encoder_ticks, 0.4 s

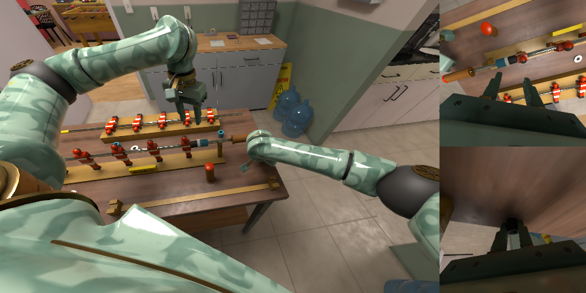R joints 80 2 -103 81 74 -96 -46, 527 13 18, 51 -14 -85, 27 96 0, 22. L joints 91 59 -75 114 138 -126 105, 423 278 212, -1 0 -100, -8 100 0, 45. Torso joints 371. Base. Head 25 50. Camera 124 33 522, 58 27 -77, 43 -91 0
2959,2075,872,2964,2887,952,1524,22,3086,2719,1191,3349,3613,615,3239,45,371,0,0,2048,2334,2621

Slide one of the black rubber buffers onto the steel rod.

2961,2075,873,2971,2890,946,1532,17,3086,2719,1191,3349,3613,615,3239,45,370,0,0,2048,2333,2621
